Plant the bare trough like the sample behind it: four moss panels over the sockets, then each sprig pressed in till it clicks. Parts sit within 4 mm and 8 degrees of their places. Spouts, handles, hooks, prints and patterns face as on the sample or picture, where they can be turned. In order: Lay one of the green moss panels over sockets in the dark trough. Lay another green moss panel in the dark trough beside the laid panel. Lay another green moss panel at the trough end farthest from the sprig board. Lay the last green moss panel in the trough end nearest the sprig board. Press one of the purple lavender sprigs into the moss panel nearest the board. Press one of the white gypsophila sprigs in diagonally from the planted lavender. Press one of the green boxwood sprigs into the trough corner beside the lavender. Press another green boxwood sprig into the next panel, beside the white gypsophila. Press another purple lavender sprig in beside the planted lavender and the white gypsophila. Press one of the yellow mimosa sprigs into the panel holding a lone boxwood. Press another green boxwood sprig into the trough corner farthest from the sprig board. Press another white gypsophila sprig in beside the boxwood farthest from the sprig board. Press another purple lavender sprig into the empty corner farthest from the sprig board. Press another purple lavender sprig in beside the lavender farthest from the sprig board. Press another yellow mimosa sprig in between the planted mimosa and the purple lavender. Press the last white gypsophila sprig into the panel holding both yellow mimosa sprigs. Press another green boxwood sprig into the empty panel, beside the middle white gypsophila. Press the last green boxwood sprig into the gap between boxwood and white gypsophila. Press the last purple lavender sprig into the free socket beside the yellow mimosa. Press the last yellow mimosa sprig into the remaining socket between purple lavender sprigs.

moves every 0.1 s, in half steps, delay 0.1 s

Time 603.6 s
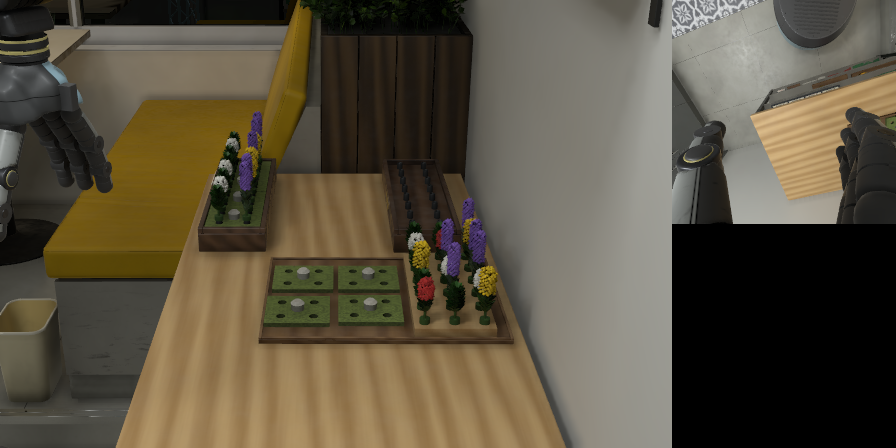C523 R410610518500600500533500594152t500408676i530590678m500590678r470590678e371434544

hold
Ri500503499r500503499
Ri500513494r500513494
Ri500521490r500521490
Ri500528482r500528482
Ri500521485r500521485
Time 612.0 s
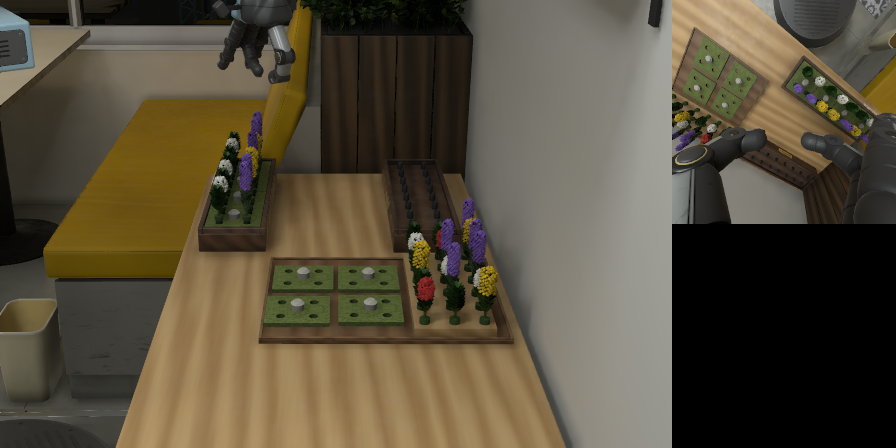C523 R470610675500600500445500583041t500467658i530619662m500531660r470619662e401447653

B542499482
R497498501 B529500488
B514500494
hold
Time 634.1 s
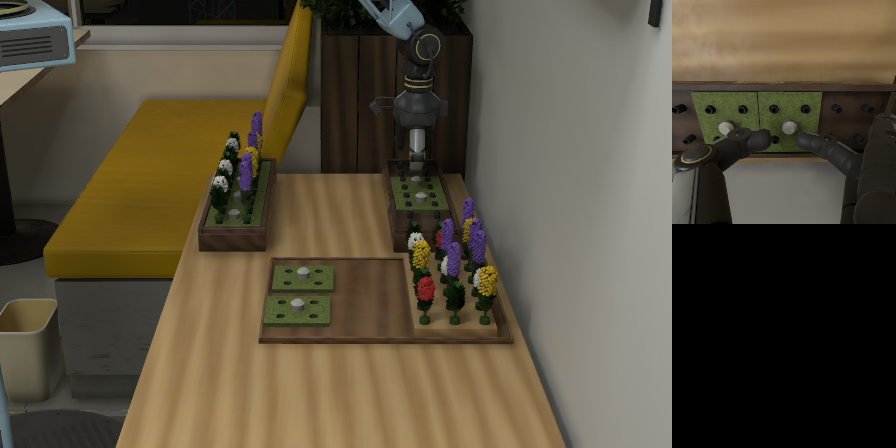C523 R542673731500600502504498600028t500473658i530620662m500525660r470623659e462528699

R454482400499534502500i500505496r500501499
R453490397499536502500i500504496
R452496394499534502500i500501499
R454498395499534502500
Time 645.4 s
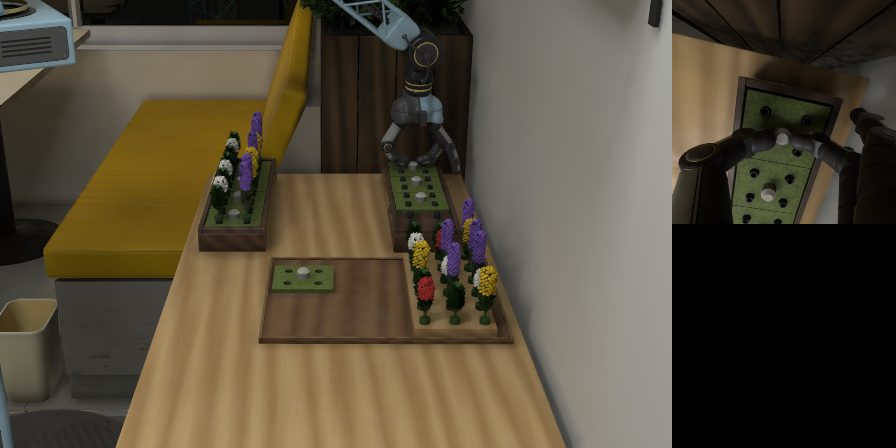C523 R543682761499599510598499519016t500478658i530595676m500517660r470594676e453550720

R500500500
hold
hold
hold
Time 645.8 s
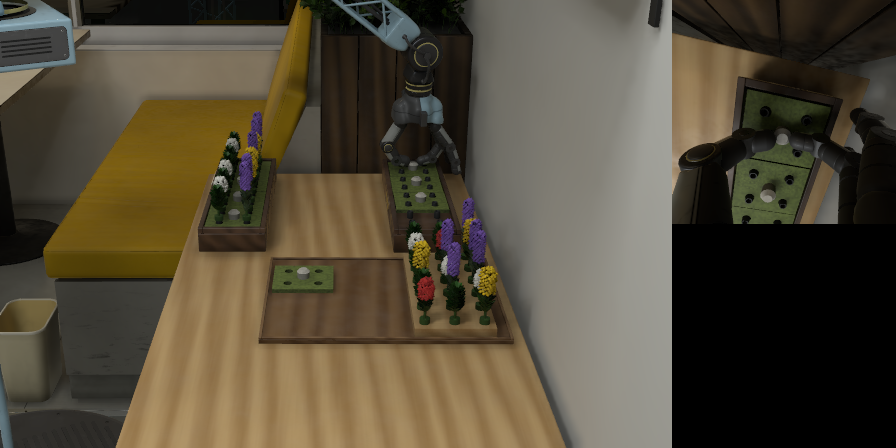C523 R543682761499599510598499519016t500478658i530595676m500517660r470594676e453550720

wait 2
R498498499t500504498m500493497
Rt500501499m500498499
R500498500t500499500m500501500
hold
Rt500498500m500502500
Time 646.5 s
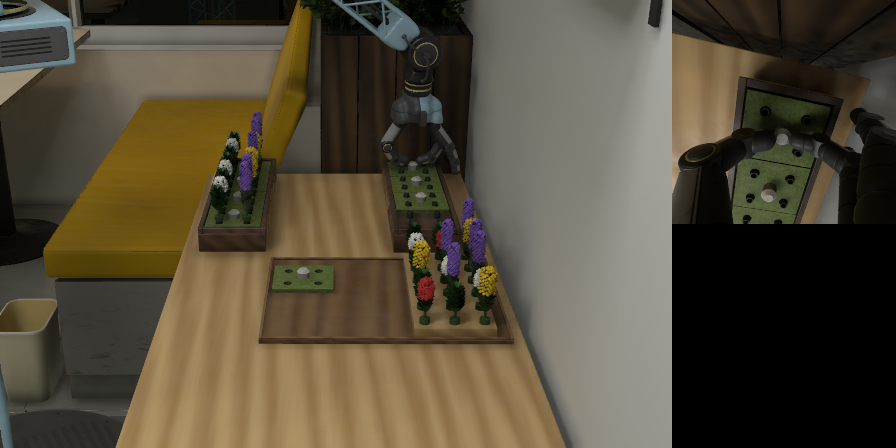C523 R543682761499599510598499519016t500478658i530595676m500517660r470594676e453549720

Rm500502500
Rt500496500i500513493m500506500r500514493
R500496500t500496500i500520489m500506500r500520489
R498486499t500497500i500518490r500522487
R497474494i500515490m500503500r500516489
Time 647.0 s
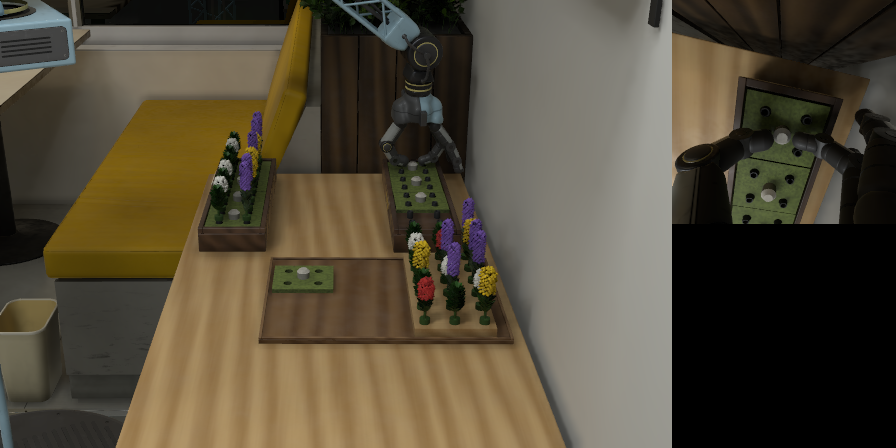C523 R543682761499599510598499519025t500474658i530608669m500523660r470609669e453548720

R488464477i500512491r500512491
R478462453i500510492
R465468427497502501500r500505496
R456478408497504501500i500503497
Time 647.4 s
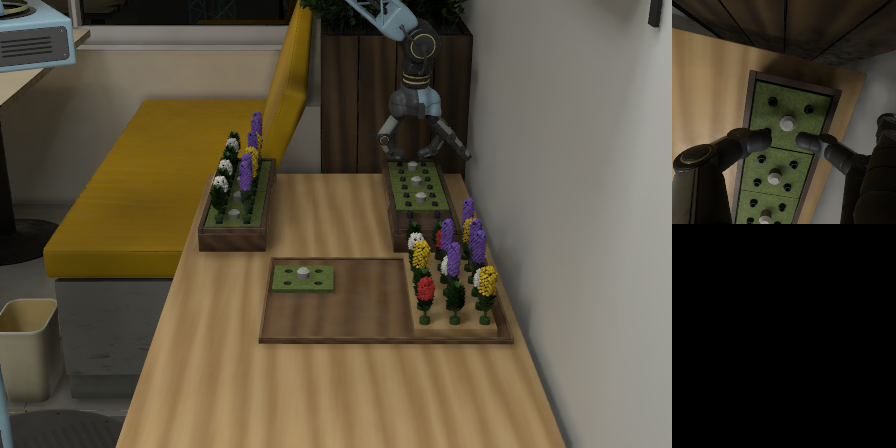C523 R541676757499599510598499519028t500473658i530621660m500524660r470623659e453539720

R450490398497504501500
R450496393497504501500
R450500393496504502500r500501499
R451500396496504502500
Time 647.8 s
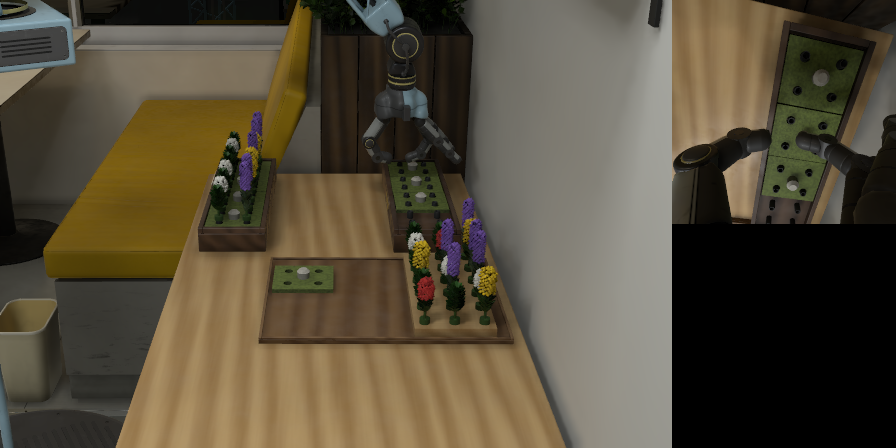C523 R533673737500600509599498516029t500473658i530624657m500525660r470624658e453521715

R453500397496504502500e504454465
R451498396497504501500
R451500396497504501500r500502498
R451500396496504502500
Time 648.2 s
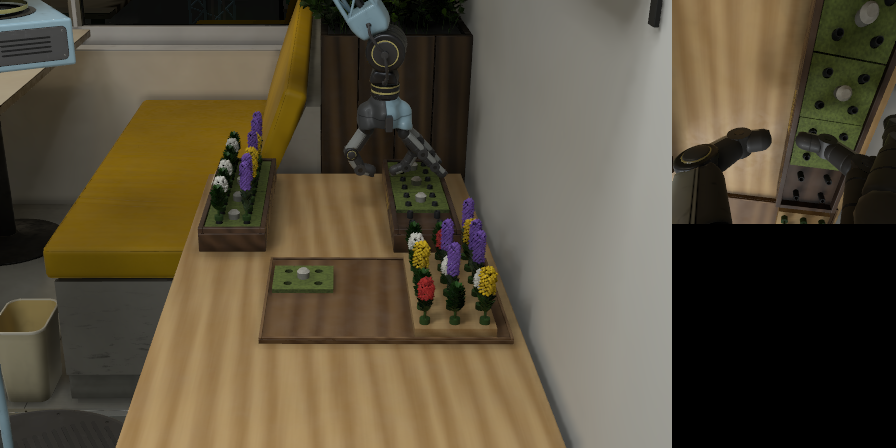C523 R522673714500600507599499513029t500473658i530624657m500525660r470623658e455509703

R453500397496504502500
R453500397497504501500
R451500396497504501500
R451500396497504501500
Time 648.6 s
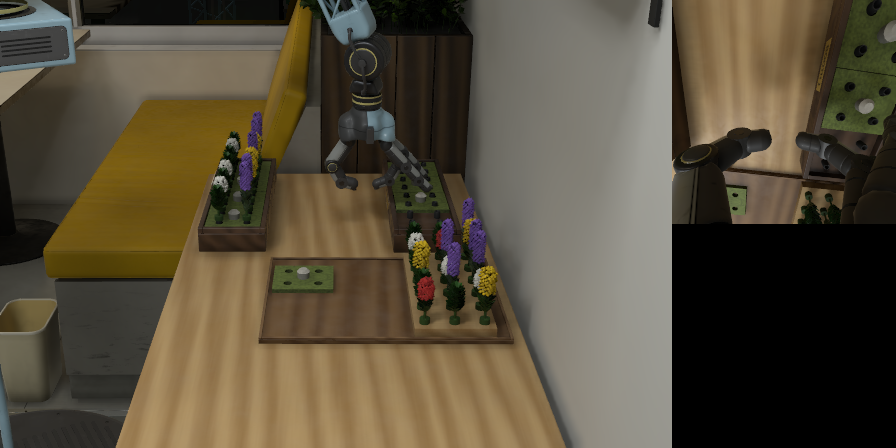C523 R512673693501600505600499510029t500473658i530624657m500525660r470623659e457502691

R453500397496504502500
R453500397496506502500
R453500397
R451500396497504501500
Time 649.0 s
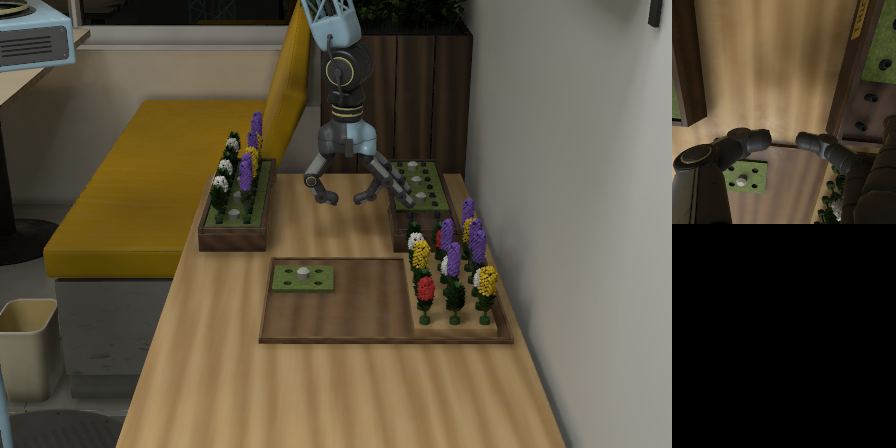C523 R503673672500600503600500506029t500473658i530624657m500525660r470623659e459497676

R452502394497504501500
R453502397497504501500
R454510400497504501500
R454522403497504501500
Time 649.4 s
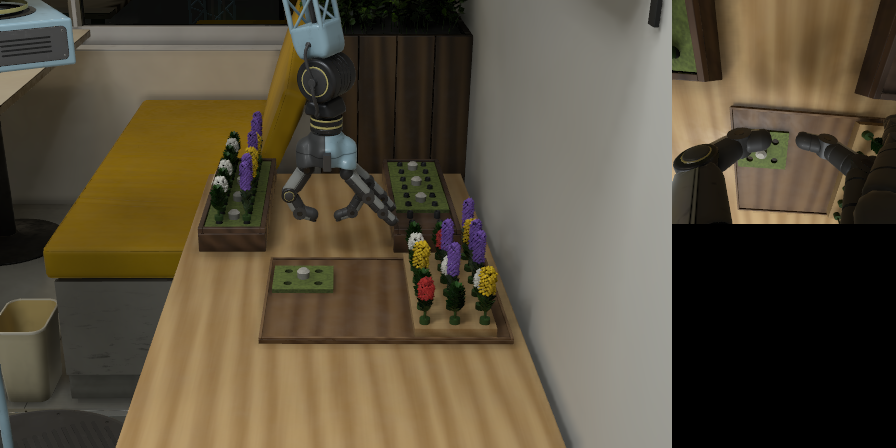C523 R493674651500600502600500504029t500473658i530624657m500525660r470623659e460494658

R461542415497504501500
R469554434
R481550461
R491538483
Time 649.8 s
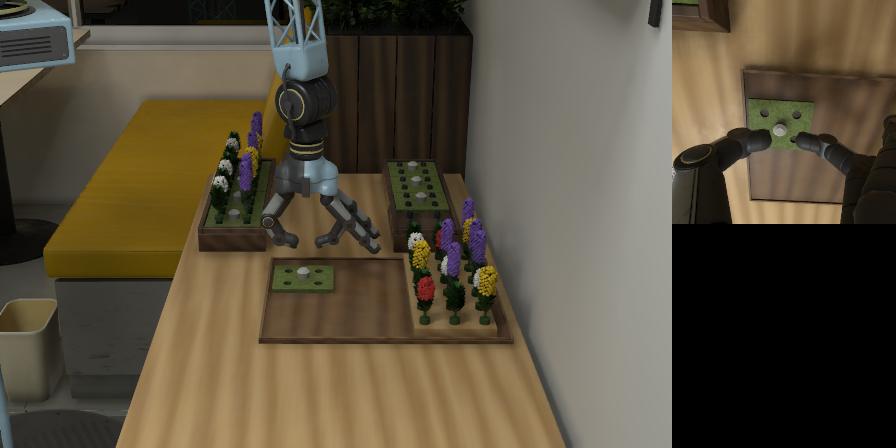C523 R486683635500600500600500502029t500473658i530624657m500525660r470623659e462501644

R499520497
hold
hold
hold
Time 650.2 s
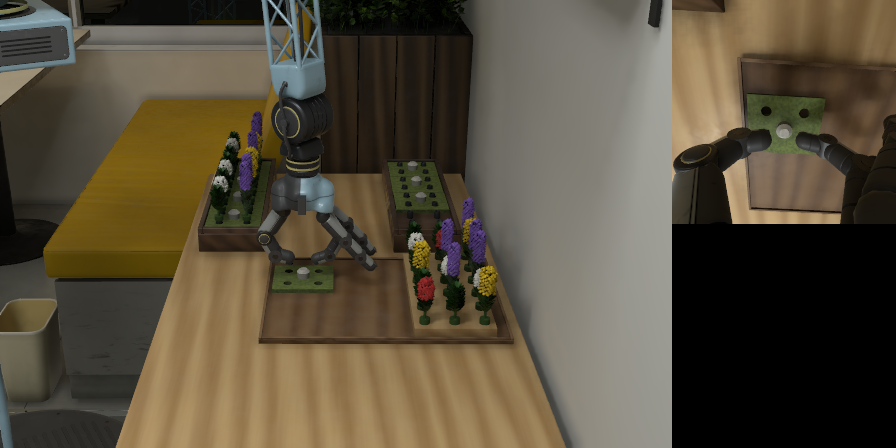C523 R486686634500600500600500502029t500473658i530624657m500525660r470623659e463504643

hold
R500500500500502500500
hold
hold
R501508498
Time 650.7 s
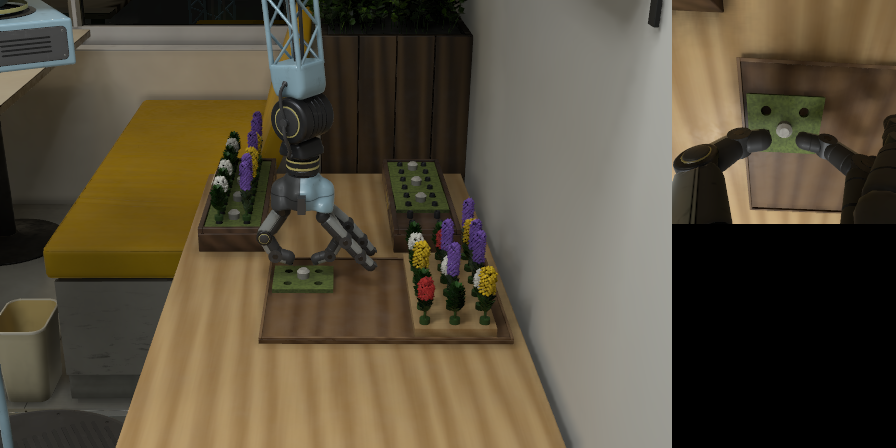C523 R486686634500600500600500501029t500473658i530624657m500525660r470623659e463504643

R504516498500502500500t500502500m500498500r500502498
R504520498t500505500m500495500
R501518498t500505500
R498514499t500504500m500495500
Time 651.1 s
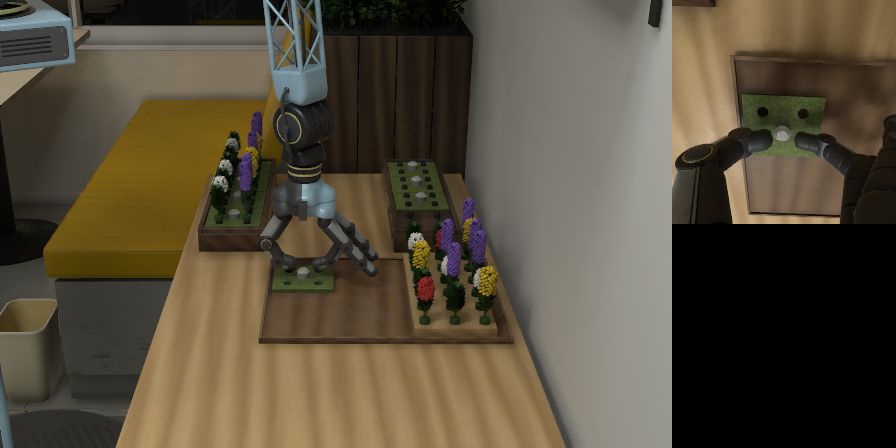C523 R486689633500600500600500500024t500475658i530624657m500522660r470622659e464506642

R500508500t500503500m500495500
Rt500503500m500495500
Rt500503500m500495500
Rt500500499m500498499
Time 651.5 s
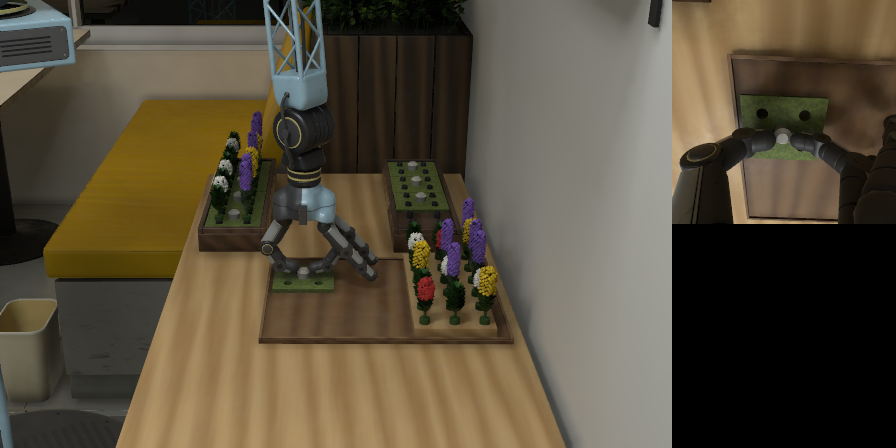C523 R486691633500600500600500500016t500478659i530624657m500518661r470622660e465508642

Rt500502498i500497503m500495497r500501499
R500500500t500504496i500493506m500492495r500496503
R500494500t500505497i500493506r500493506
R500482500t500506497i500492506m500491496r500492506
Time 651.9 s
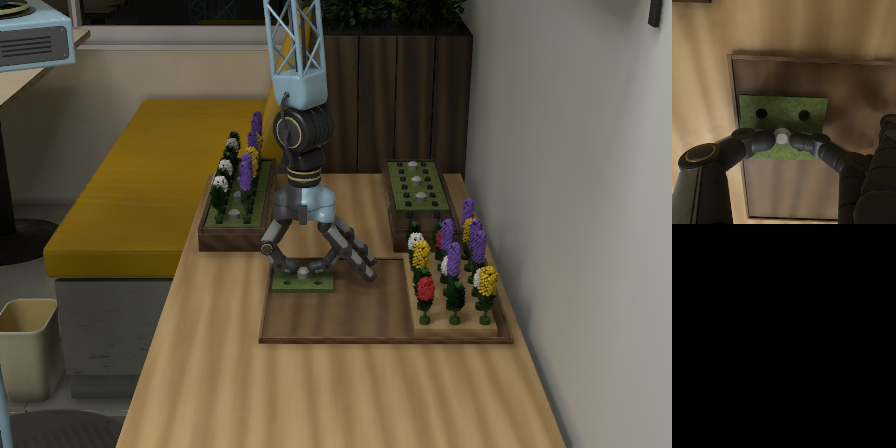C523 R486691633500600500600500500016t500477658i530621660m500517660r470618663e465508642

R501466503i500492506r500494504
R508438507i500492506r500495503e480446530
R515416513i500492505r500493504e471428550
R534404529i500492505r500492505
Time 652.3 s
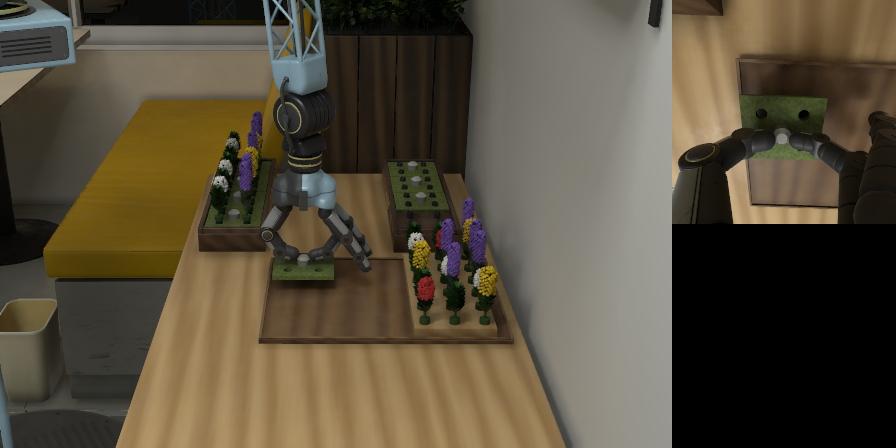C523 R487682634500600500600500500016t500477658i530612667m500516660r470610669e463502644

R548412546i500492505r500492505
R568434562i500492505r500493504
R581460572i500492505
R588482576498498499500
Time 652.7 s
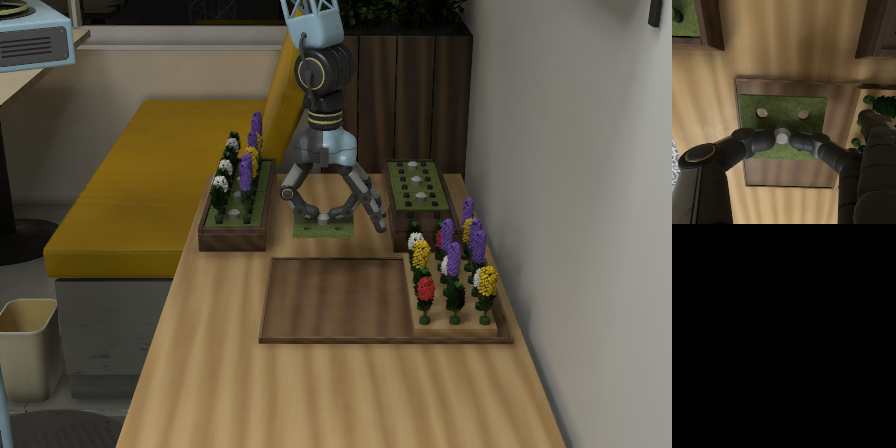C523 R500665646500600500600500500016t500477658i530601674m500516660r470600674e457490664

R589496578498498499500
R589504578i500499500r500498501
R591504579
R590504577
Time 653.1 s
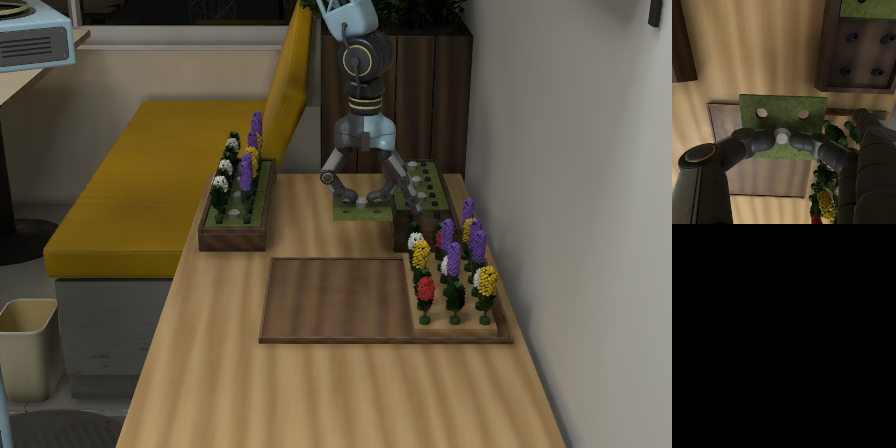C523 R516665659500600500600500501016t500477658i530598675m500516660r470599675e458496676

R590504577i500498501r500498500e509556561
R590510577
R587520577501498498500
R579534568i500498500r500498501
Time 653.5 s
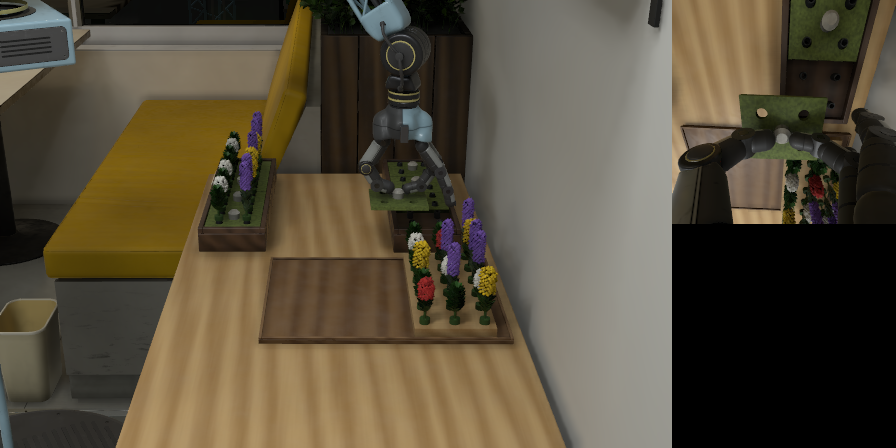C523 R533667675499600500600501501016t500477658i530596676m500516660r470596675e460507688

R565546556
R542548535
R521538516
R506520501
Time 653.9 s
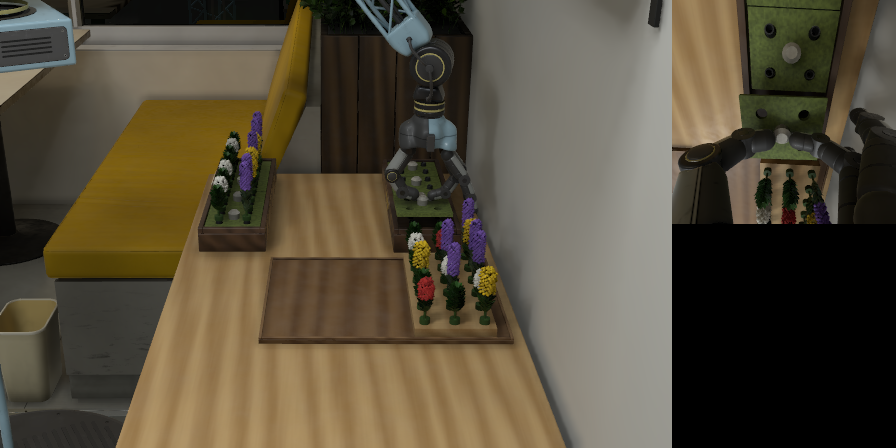C523 R545676686499600500600501502016t500477658i530594676m500516660r470595676e464525693

hold
R500500500
hold
hold
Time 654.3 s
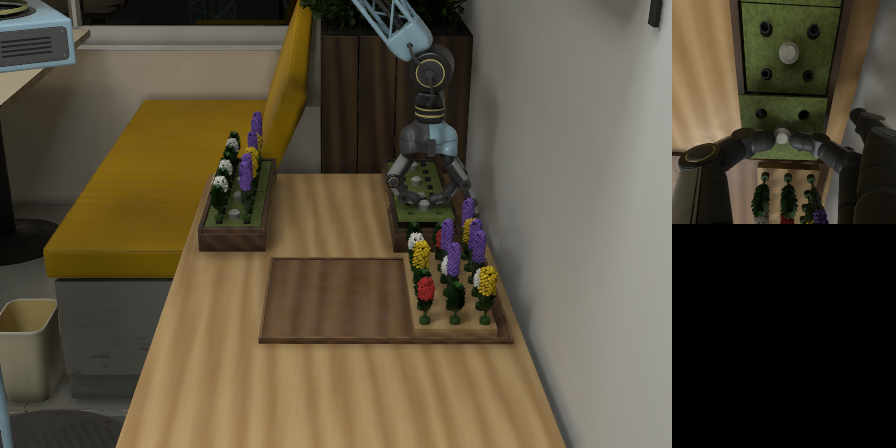C523 R545677686500600500600500502016t500477658i530595676m500516660r470595676e464525693

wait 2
R503500499
R504504498500502500500
R504508498
R503510499
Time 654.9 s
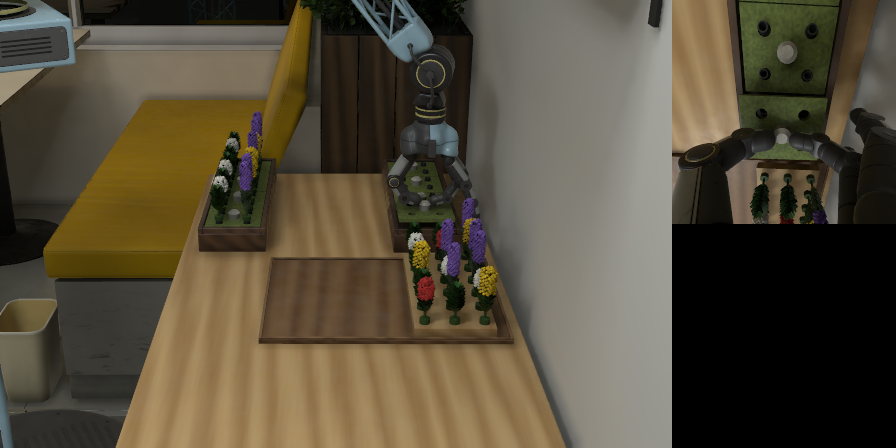C523 R545678686500600500600500502016t500477658i530595676m500516660r470595676e464526693

R502510501
R500510500
R498510499
R498510499
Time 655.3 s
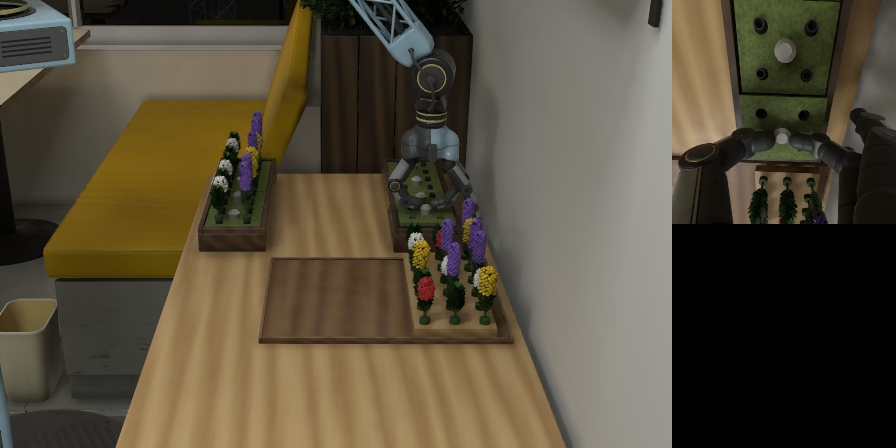C523 R546680686500600500600500501016t500477658i530595676m500516660r470595676e464528692

R500510500
R500510500
R500510500
R499508502
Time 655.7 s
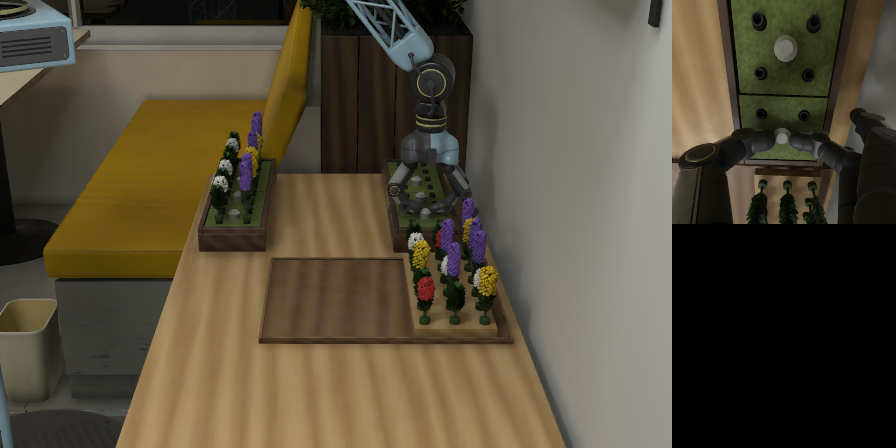C523 R546682685500600500600500501016t500477658i530595676m500516660r470595676e465530692

R499508502
R500508500
R500500500
hold
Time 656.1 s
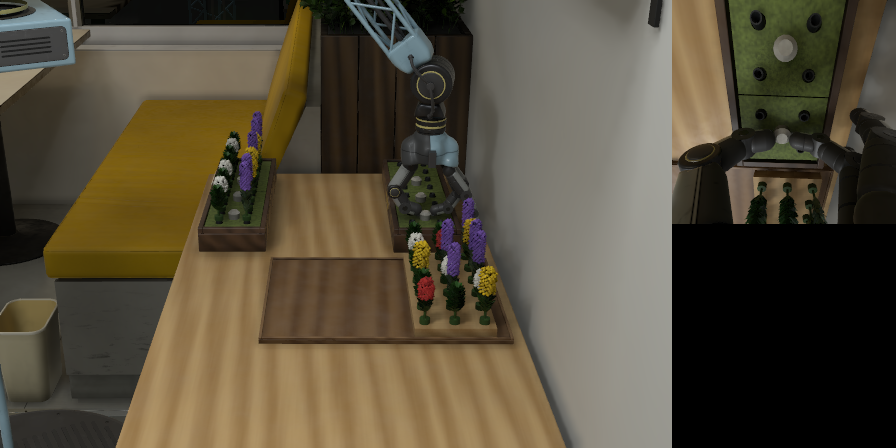C523 R546682685500600500600500501016t500477658i530595676m500516660r470595676e465530692

hold
hold
hold
hold
R500498500t500503498m500496498
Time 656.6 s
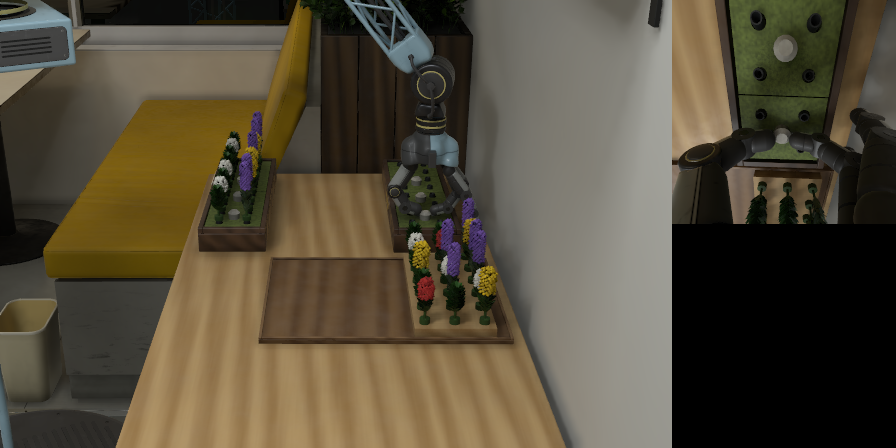C523 R546682686500600500600500501016t500477658i530595676m500516660r470595676e465530692

Rt500500499m500499500
Rt500499500m500501500
hold
Rt500498500m500502500
Rt500497500i500511495m500505500r500511494
Rt500495500i500517491m500507500r500517491
R498496499t500497500i500521488r500520488
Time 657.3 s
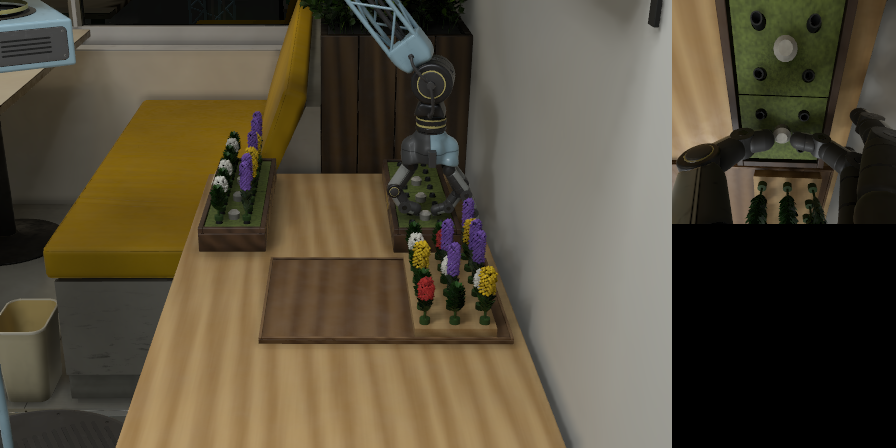C523 R546682686500600500600500501019t500476658i530596675m500518660r470596676e465530692

R498486499i500518488m500504500r500516489
R498470496500496500500i500513490r500514489
R496446486500488500500i500509493r500510492
R493428473499478502500
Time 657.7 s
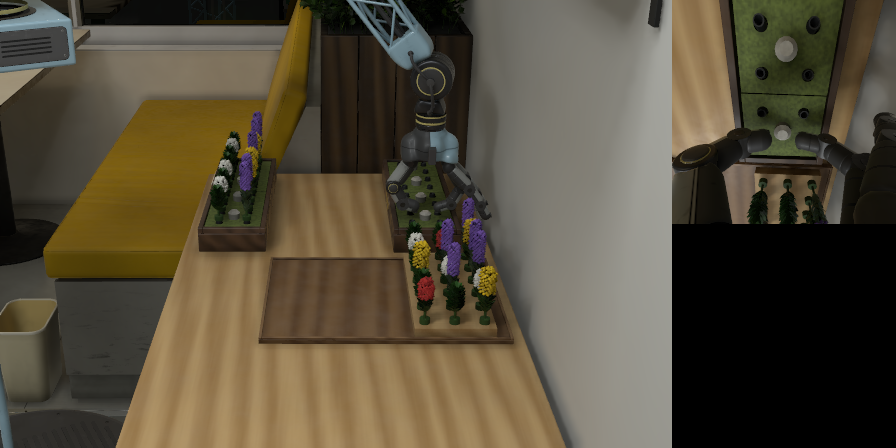C523 R546678685500600500600500503028t500473658i530620661m500524660r470619661e464525691

R490426465499472502500i500503497r500503497
R490440462500470500500r500502499
R493466468500476500500
R496486479499484502500i500505496
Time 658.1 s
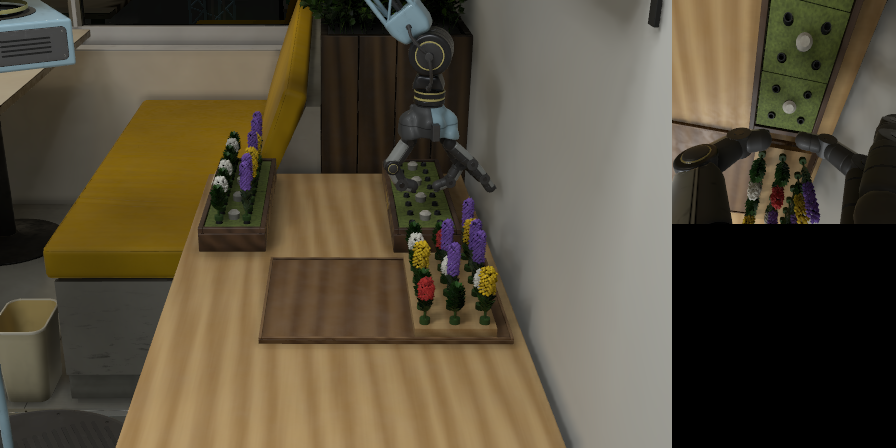C523 R544666679501600500598499520029t500473658i530622660m500524660r470624657e463514687

R498498492499492502500i500505496
hold
hold
R498500499
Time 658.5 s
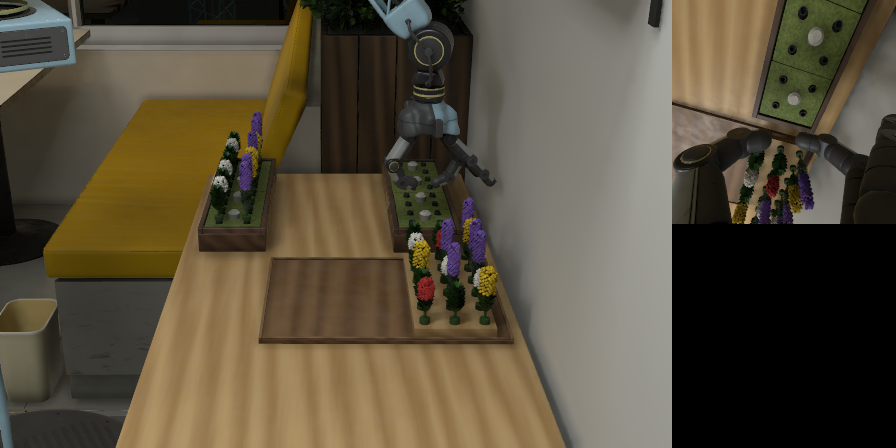C523 R544664677500600500596500527029t500473658i530624658m500524660r470625657e463512685

hold
Rt500498503m500503503
Rt500486513m500516513
Rt500462521m500540520
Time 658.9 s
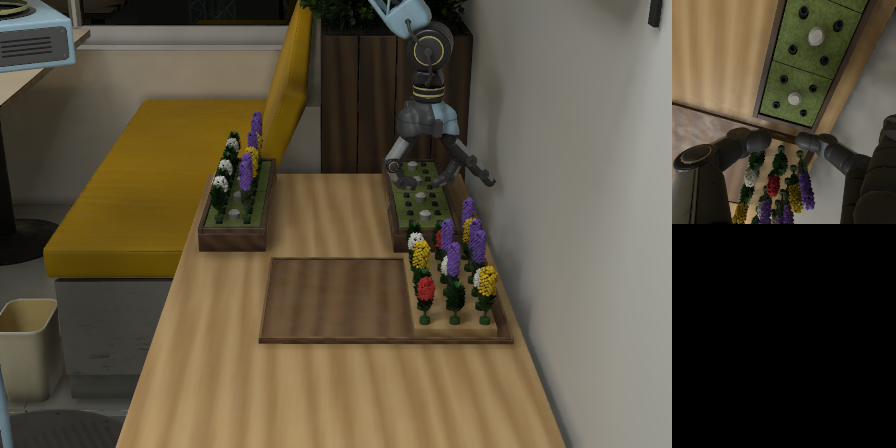C523 R543664676500600500596500527035t500470662i530625657m500528664r470625657e463512685

Rt500446517m500551516
Rt500451508m500546506
Rt500470500m500529499
Rt500482496m500516497
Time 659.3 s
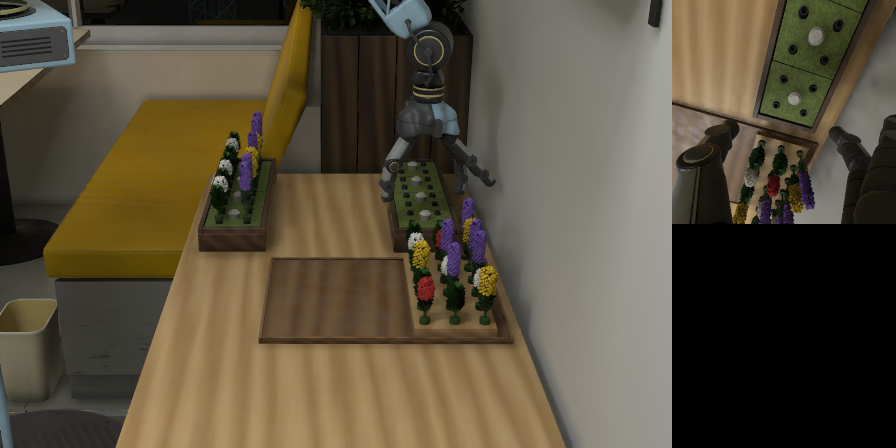C523 R543664676500600500596500527144t500416679i530625657m500583680r470625657e463512685

hold
hold
R501492494500494500500t500501499m500497500
R502484488500488500500t500506499m500493500
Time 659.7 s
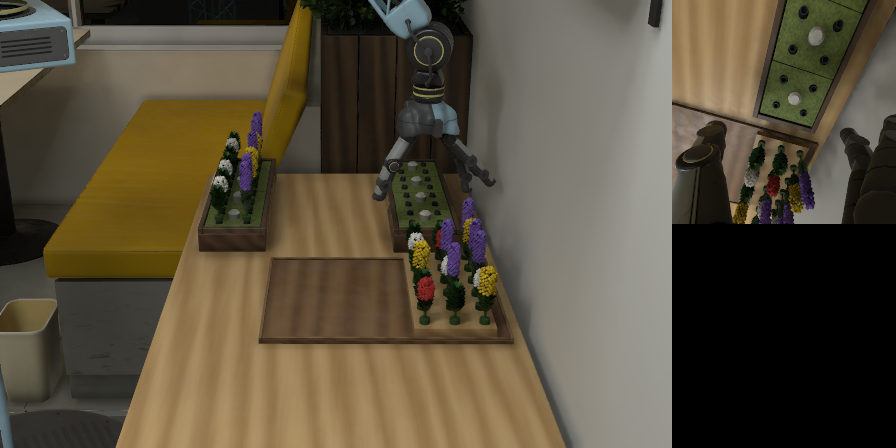C523 R543664676500600500596500527152t500408676i530625657m500590678r470625657e463512685

R504478472502478501500t500509500m500490500
R505476464502470501500t500510499m500489499
R506478453500462500500t500510499m500489499
R506482453500460500500t500508500m500489500
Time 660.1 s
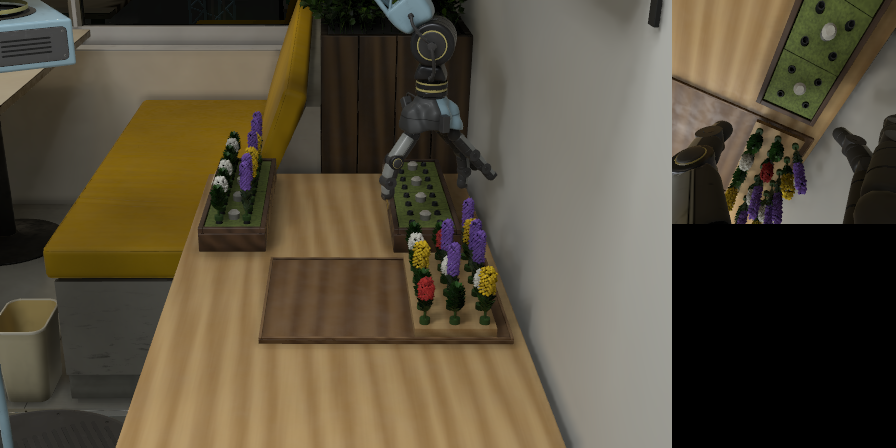C523 R545660669500600500589500546132t500420676i530625657m500575678r470625657e463508678

R505486450500460500500t500507500m500490500
R507486451502460501500t500506500m500489500
R508488449500458500500t500507500m500489500e504494456
R507490451500458500500t500507499m500488500e503496458
